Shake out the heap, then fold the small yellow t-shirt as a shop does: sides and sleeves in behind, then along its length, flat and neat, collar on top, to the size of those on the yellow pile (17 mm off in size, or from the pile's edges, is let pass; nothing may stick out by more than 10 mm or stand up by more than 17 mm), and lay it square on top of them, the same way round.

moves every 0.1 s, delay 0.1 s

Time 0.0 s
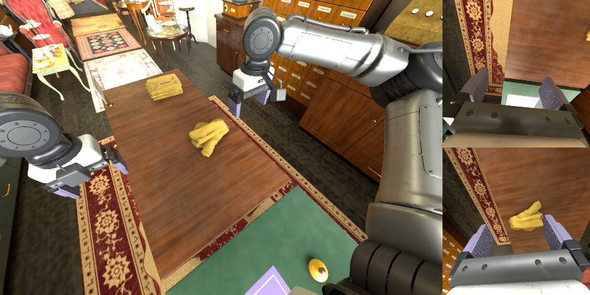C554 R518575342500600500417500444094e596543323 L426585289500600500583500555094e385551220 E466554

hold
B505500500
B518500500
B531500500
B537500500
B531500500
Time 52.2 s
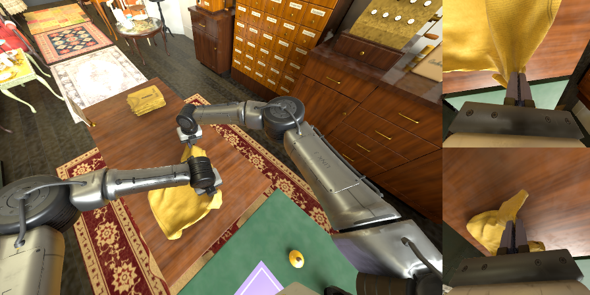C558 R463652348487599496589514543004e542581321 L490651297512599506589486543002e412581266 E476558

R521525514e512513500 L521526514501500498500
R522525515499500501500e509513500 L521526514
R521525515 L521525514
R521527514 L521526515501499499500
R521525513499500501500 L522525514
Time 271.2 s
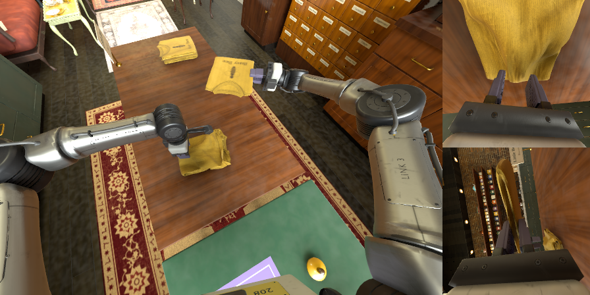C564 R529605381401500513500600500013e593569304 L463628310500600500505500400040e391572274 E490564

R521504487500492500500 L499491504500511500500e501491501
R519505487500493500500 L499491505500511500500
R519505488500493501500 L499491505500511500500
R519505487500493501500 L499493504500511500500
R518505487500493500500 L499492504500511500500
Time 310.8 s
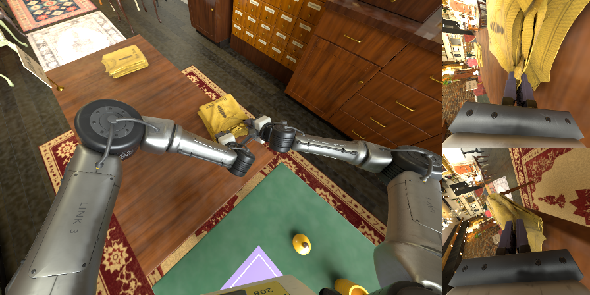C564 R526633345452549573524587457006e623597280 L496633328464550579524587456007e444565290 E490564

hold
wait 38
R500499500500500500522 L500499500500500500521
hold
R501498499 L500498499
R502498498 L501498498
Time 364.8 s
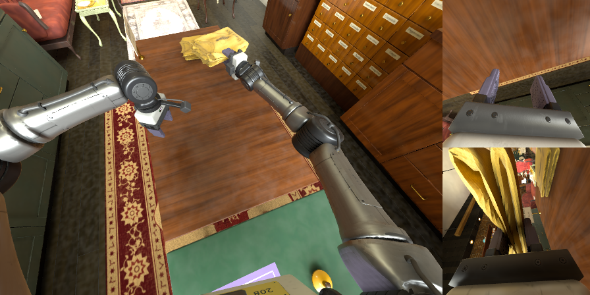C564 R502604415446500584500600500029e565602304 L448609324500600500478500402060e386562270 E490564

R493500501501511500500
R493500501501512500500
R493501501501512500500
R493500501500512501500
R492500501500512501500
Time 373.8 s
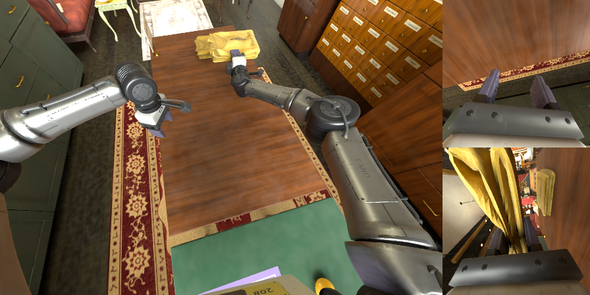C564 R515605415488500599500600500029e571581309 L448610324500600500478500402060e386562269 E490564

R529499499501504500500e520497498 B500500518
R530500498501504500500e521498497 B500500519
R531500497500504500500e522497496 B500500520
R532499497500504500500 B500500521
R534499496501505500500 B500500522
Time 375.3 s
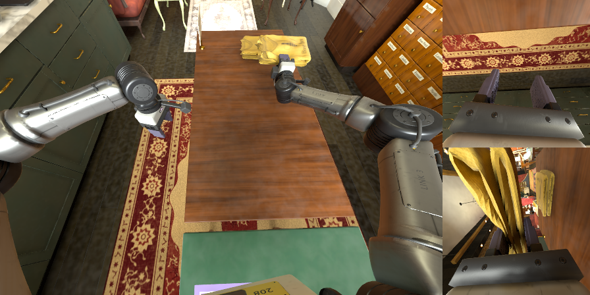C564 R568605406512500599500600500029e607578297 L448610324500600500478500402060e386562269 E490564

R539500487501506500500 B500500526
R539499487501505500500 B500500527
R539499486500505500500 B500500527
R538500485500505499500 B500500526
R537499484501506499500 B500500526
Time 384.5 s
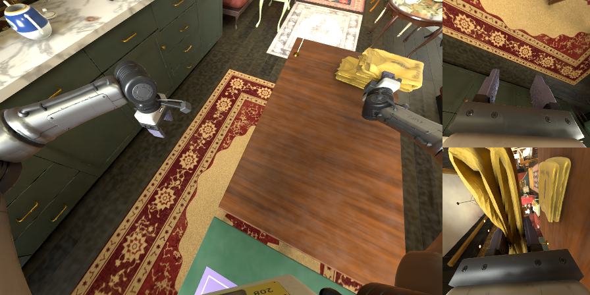C564 R664606378555501583499600500029e640576263 L448610324500600500478500402060e386562270 E490564

R519501484501503499500e508502486 B500500514
R520500482500503499500e508499486 B500500516
R521499480500504499500 B500500517
R522499479500504500500 B500500518
R524500477501504500500 B500500520
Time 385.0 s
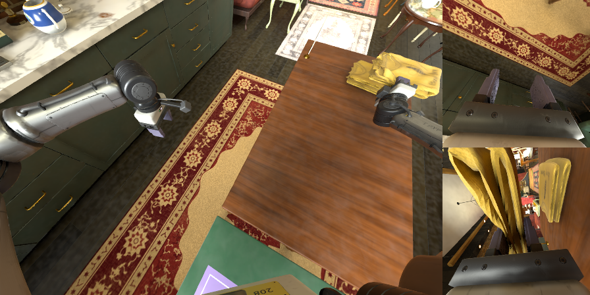C564 R674605369560500580500600499029e645575256 L448609324500600500478500402060e387562270 E490564

R525499475501504500500 B500500521
R525500474500504499500 B500500522
R526500472500505499500 B500500522
R527500470500505500500 B500500523
R527499469501505500500 B500500524
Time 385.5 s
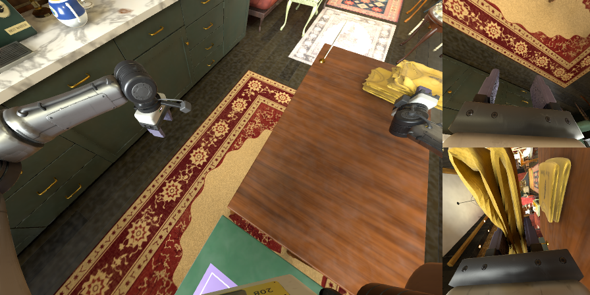C564 R687606355567501575500600499029e649574245 L448609324500600500478500402060e387562270 E490564

R527499468501505500500 B500500525
R527499467500505499500 B500500526
R527500466500505499500 B500500526
R527500466500505499500 B500500525
R526499465500505500500 B500500526
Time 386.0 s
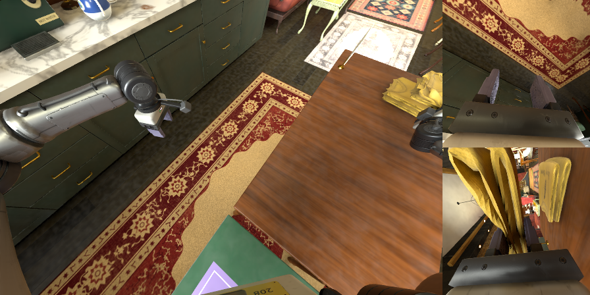C564 R701605337573500568500600500029e652572233 L448609324500600500478500402060e387562270 E490564

R525499464500505500500 B500500526
R524500463501506500500 B500500526
R524500463501506499500e503498476 Le500499500 B500500525
R523499464500505499500e502498477 B500500525
R522499464500505500500e502497476 B500500525
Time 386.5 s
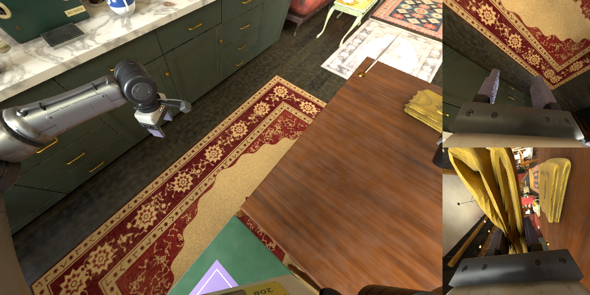C564 R713605319579500561500600500029e654570220 L448609324500600500478500402060e387562270 E490564

R520500464500505500500e501497478 B500500525
R519500465500505499500 B500500524
R518499466500504499500 B500500523
R517499466501504500500 B500500522
R516499468501504500500 B500500521
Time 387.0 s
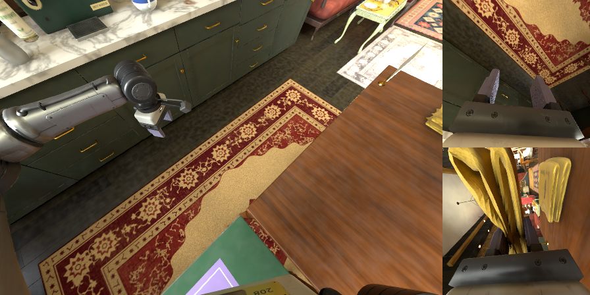C564 R722605302583501555500600500029e654568210 L448609324500600500478500402060e387562271 E490564

R515500470500504499500 B500500520
R514500471500504499500 B500500519
R512500473500504499500 B500500518
R511499474500504500500 B500500517
R509499477500503500500e498500486 B500500515
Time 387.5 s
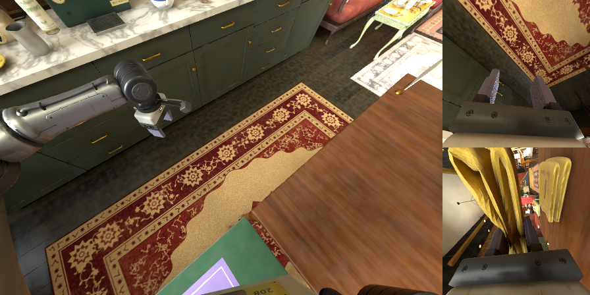C564 R729605286587501549500600500029e653566202 L448609324500600500478500402060e387562270 E490564

R508499478500503500500e498501486 B500500514
R507500481500502499500 B500500512
R507500483501502499500 B500500511
R506500487501502499500 B500500509
R505499489 B500500507
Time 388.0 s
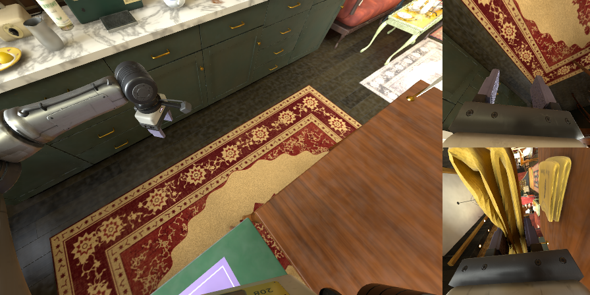C564 R733606276589500545500600500029e652566196 L448610324500600500478500402060e387562270 E490564

R503499491500501500500 B500500505
R502499493 B500500504
R501499497
R501500499500501499500
hold
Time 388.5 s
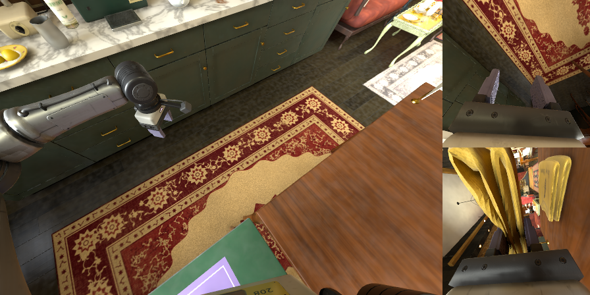C564 R734606273590500544499600500029e651566194 L448610324500600500478500402060e387562270 E490564

hold
hold
R500500500500500500500
E490497
E466490
E433480
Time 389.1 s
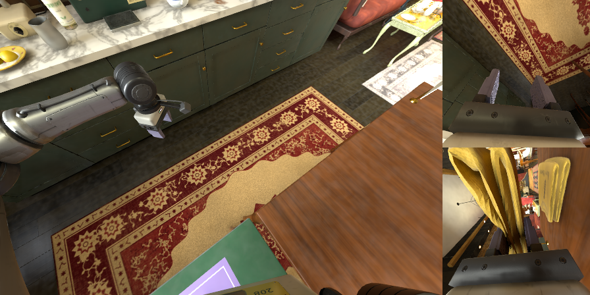C563 R732606282588501547499600500029e653566200 L445610322500600500481500402060e385562266 E488563

E398470
E370462
E353457
E350455
E360458
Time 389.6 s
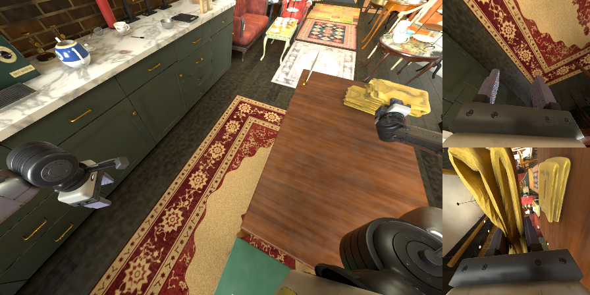C553 R660609409544501590499600499029e644569296 L404613272500600500543500410060e389565192 E452553

E382465
E415475
hold
hold
hold
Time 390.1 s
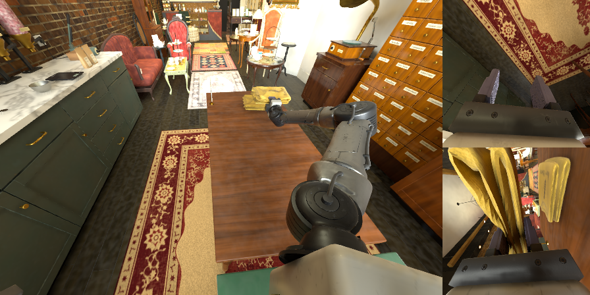C545 R570612460502501600500600499029e603571351 L396615227500600500577500436060e417567148 E427545

hold
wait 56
R500499500
L500503500
Re502504498 L500507500e500507500
R500499500e503508497 L500511500e500512500
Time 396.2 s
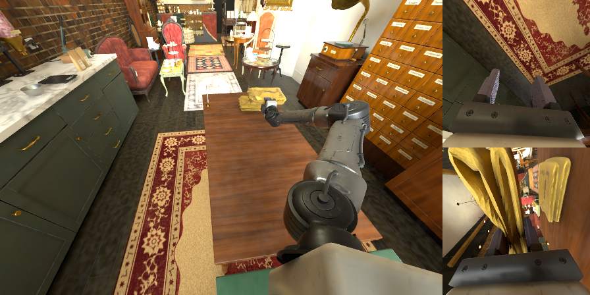C545 R568611460501501600500600499029e602571351 L396616226500600500578500437060e417568147 E426545

Re504511496 L500514500e500515500
Re505511496 L500516500e500516500
Re504511496 L500519500e500518500
Re504512496 L500520500e500520500
Re503513496 L500521500e500521500
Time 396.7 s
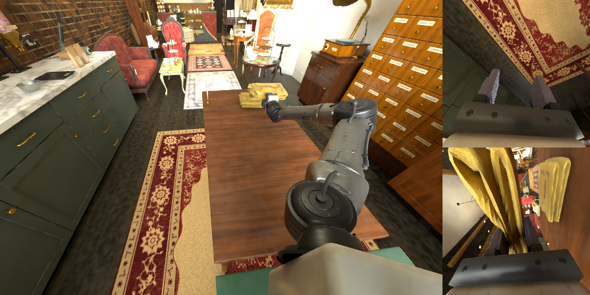C545 R568602460501501600500600499029e604567349 L396616226500600500578500437060e417568147 E426545

Re504513496 L500519501e500521500
Re503512496 L500518501e500519500
Re502510497 L500515500e500516500
R500500501e501508498 L500513500e500513500
Re501506499 L500508500
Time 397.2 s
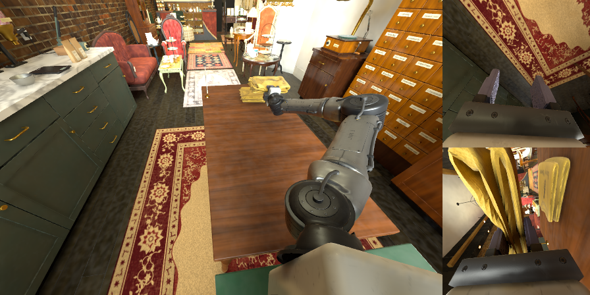C545 R568592460501501600500600499029e606563348 L396615226500600500578500437060e417567147 E426545

hold
R500500500
hold
hold
hold
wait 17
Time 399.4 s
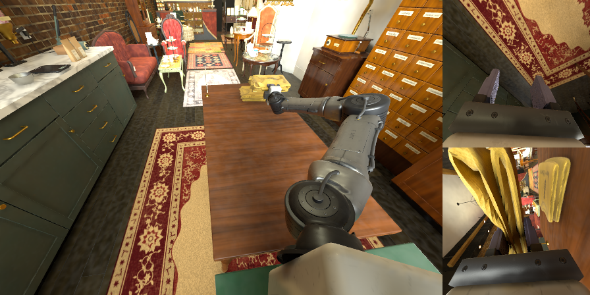C545 R568592460501501600500600499029e606563347 L396616226500600500578500437060e417568147 E426545

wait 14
R498501503
R497502506
R495504510
R493505513
R491507516
R491509519
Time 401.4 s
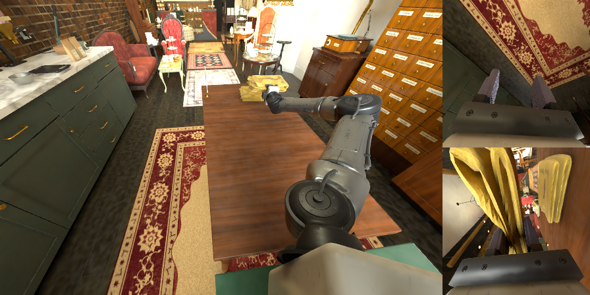C545 R566594465501501600500600499029e601566352 L396616226500600500578500437060e417568147 E426545

R492510521
R492511522
R493511521
R494511522
R497512522
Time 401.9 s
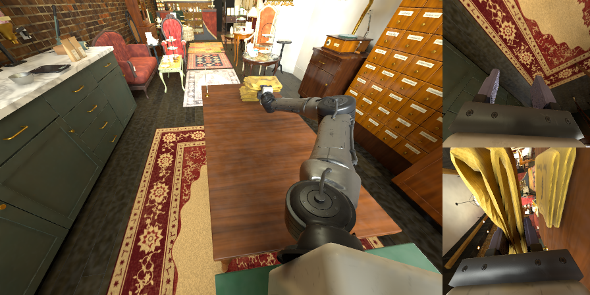C545 R562599476501501600500600499029e590571360 L396616226500600500578500437060e417568147 E426545

R497513522
R499513521500500500500
R499512520499500500500
R500510517
R500509514
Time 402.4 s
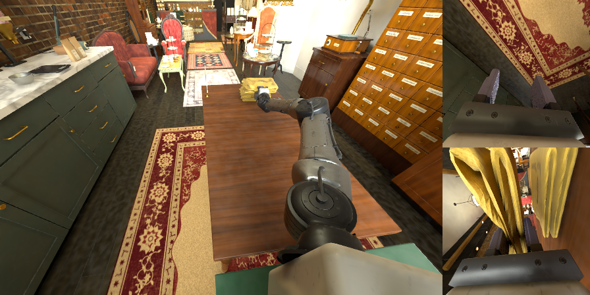C545 R561606487500502600500600498029e576576366 L396616226500600500578500437060e417568147 E426545

R501507511
R501505508
hold
hold
hold
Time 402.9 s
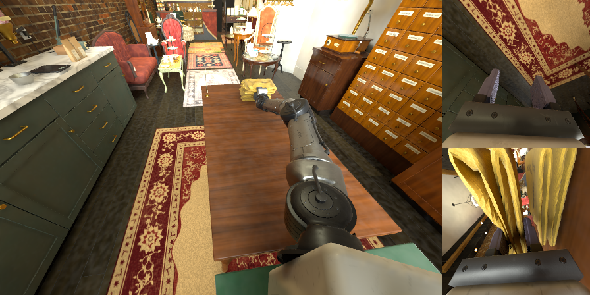C545 R561609491501502600500600498029e570579369 L396616226500600500578500437060e417568147 E426545

hold
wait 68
R500501500500500500500
R500503500
R499505500
R499507501500500500500
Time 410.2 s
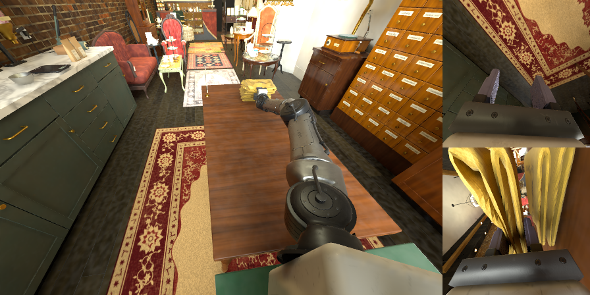C545 R561610491501503600500600497029e569579369 L396616226500600500578500437060e417568147 E426545

R499507501499500500500
R499507500
R499506500
R499504500500500500500
R499502500
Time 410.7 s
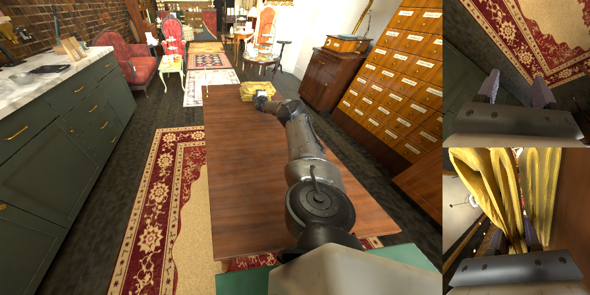C545 R561613491500504600500600496029e567580369 L396616226500600500578500437060e417568147 E426545

R500500500
hold
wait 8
R500500500500500499540
R500500500500500499540
R500499500501500500540
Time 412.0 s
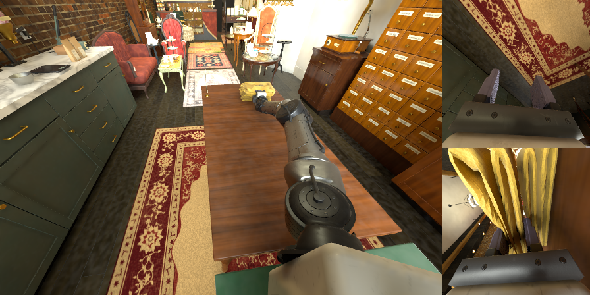C545 R561614491500505600501600495031e567580369 L396616226500600500578500437060e417568147 E426545

R500499500501500500539
hold
R500500500500500500500
hold
hold
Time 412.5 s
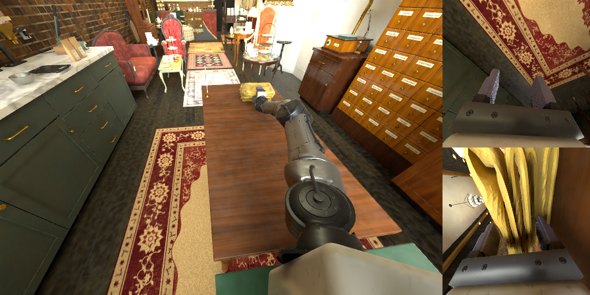C545 R561613491501504600500600496070e567580369 L396616226500600500578500437060e417568147 E426545

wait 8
R500501500
hold
hold
hold
R500500497
R500500492
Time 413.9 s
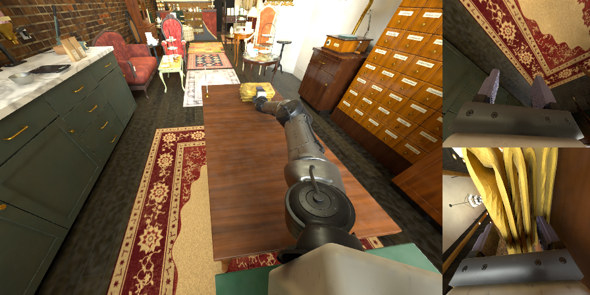C545 R561614490501504600500600496070e567580369 L396616226500600500578500437060e417568147 E426545

R501500487
R501500484
R501500484
R500499486
R500495488
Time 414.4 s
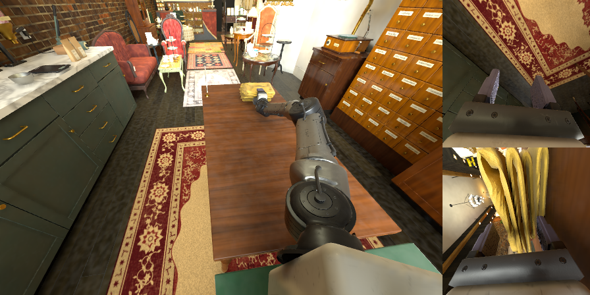C545 R561614483501504600500600496070e578576366 L396616226500600500578500437060e417568147 E426545

R499490490
R500487495e515498494
R500486499
R500488501
R500492502
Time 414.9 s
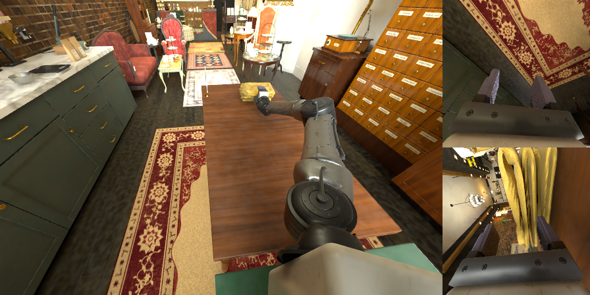C545 R561608481501504600500600496070e584574363 L396615226500600500578500437060e417568147 E426545

R500496502
hold
hold
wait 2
R499500502
R499500503
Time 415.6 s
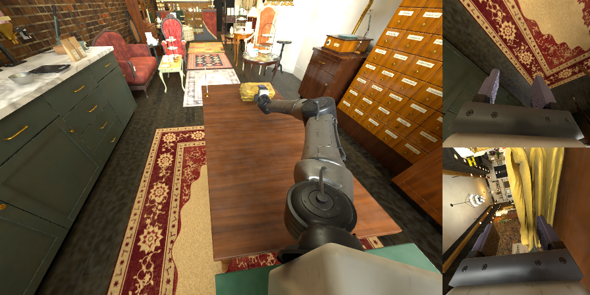C545 R561607481500504600500600496070e584574363 L396615226500600500578500437060e417567147 E426545

R500500505
R501500505
R500500506
R500500507
R499500507
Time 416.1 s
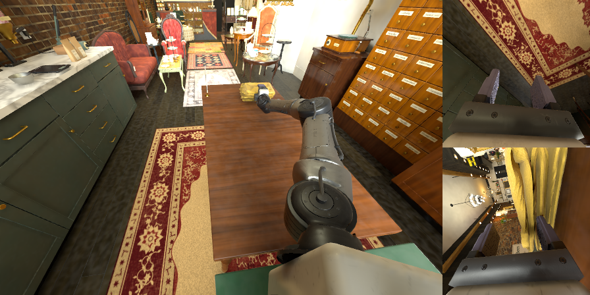C545 R561607484500504600500600496070e581575365 L396615226500600500578500437060e417568147 E426545

R500500507
R500500507
R500500508
R500500507
R500500507
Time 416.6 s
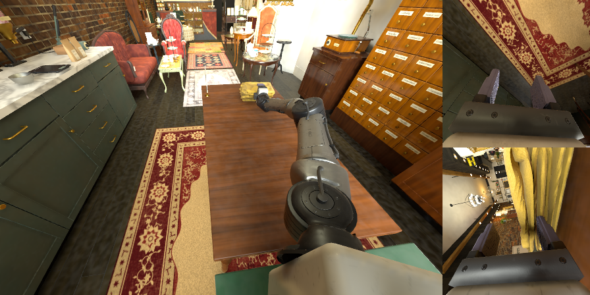C545 R561607488500504600500600496070e576577367 L396615226500600500578500437060e417567147 E426545

R500500507
R501500508
R500500507
R500500506
R499500505
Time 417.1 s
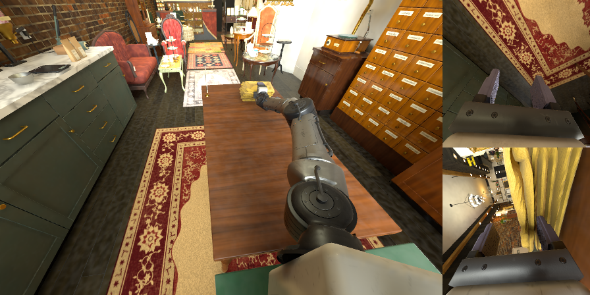C545 R561607491500504600500600496070e571578368 L396615226500600500578500437060e417567147 E426545

R500500504
R500500503
hold
R500500501500500501500
hold
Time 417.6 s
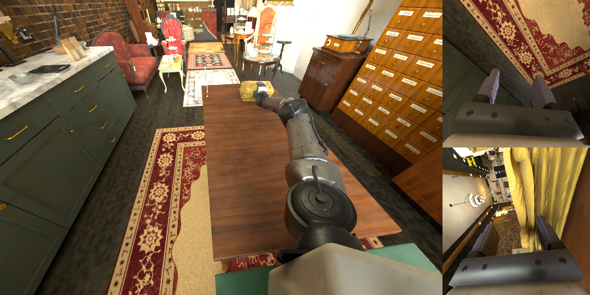C545 R561607493500504600500600496070e568579369 L396615226500600500578500437060e417567147 E426545

hold
hold
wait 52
R500500501
R500500502
R500500503
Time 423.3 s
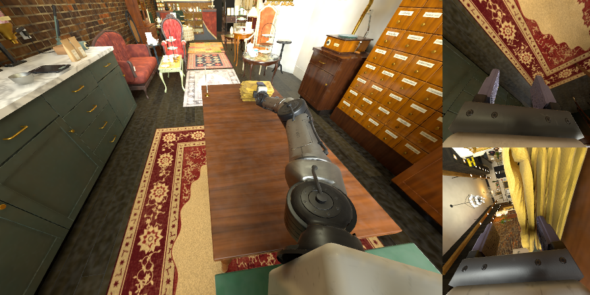C545 R561607493500504600499600496070e567579369 L396615226500600500578500437060e417567147 E426545

R500500504
hold
hold
hold
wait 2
R500500495
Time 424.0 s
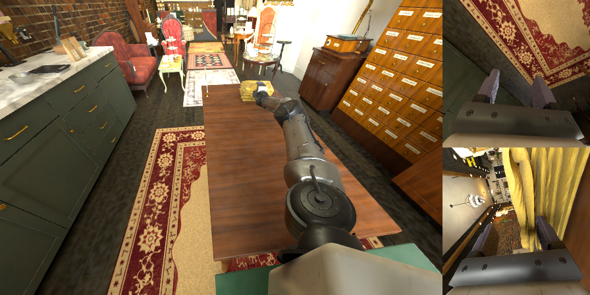C545 R561607494500504600500600496070e565580370 L396615226500600500578500437060e417568147 E426545

R499500489
R501499482
R502498477
R505496474
R507495473e538491483
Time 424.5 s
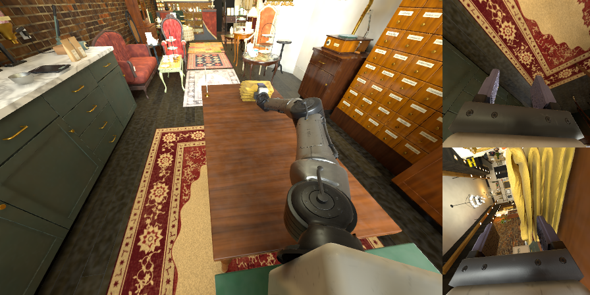C545 R562606485501504600499600496070e581575365 L396615226500600500578500437060e417568147 E426545

R512494473499500499500e536492483
R516493475
R520491478
R520492481
R518493485
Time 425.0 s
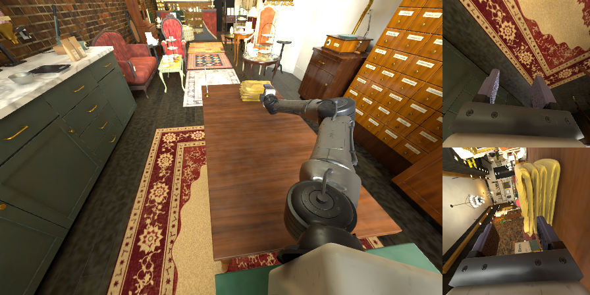C545 R570602472501505600500600495070e597570355 L396615226500600500578500437060e417567147 E426545

R513495490
R507497496
hold
hold
R500500500
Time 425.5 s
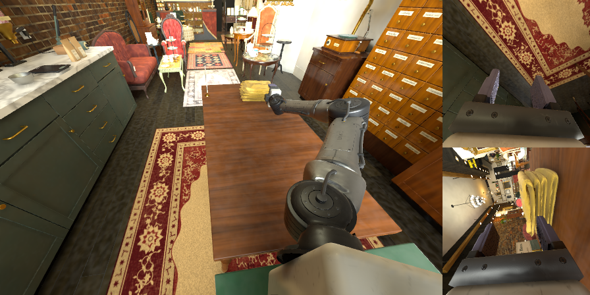C545 R573601470501505600500600495070e601569352 L396615226500600500578500437060e417568147 E426545

R501499499
R502496498498501500500
R504491497497501500500
R505484496495500500500
R507477494494499500500
